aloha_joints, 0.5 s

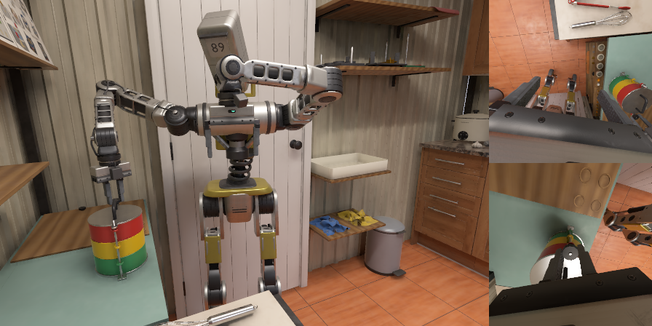R joints 39 120 -63 135 94 -60 155, 216 -423 184, 0 0 -100, -70 71 0, 27. L joints 111 8 -87 85 -70 97 -101, 403 -32 364, 0 0 -100, 0 -100 0, 110. Torso joints 471. Base. Camera 1109 -59 503, -97 8 -23, 9 100 -3
[1.932, 0.141, -1.523, 1.483, -1.221, 1.695, -1.769, 1.00, 0.682, 2.096, -1.098, 2.350, 1.642, -1.052, 2.705, 0.25, 0.471, 0.000, 0.000, 0.000]

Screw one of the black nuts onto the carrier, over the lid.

[1.931, 0.140, -1.524, 1.483, -1.222, 1.695, -1.769, 1.00, 0.672, 2.097, -1.087, 2.348, 1.648, -1.053, 2.891, 0.36, 0.471, 0.000, 0.000, 0.000]
